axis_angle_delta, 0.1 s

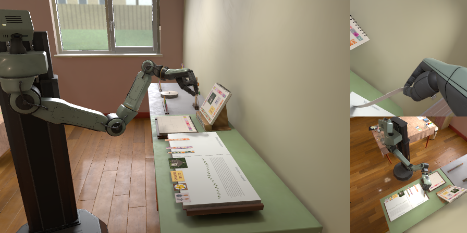R 203 739 250, 61 31 -73, 34 73 59, 0, tips 19 48 148, 22 63 150, 8 54 76, -14 52 67. Base. Camera 1277 164 559, -86 38 -34, 40 92 1

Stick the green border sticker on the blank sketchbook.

position: -0.1 0.0 0.0; rotation: 0.88 -0.22 0.41 0.3; thumb: 0.1 0.9 -0.3; index: 0.2 -0.9 -0.4; middle: 0.0 -0.1 0.1; ring: 0.0 0.0 0.0
base: 0.0 0.0 0.0
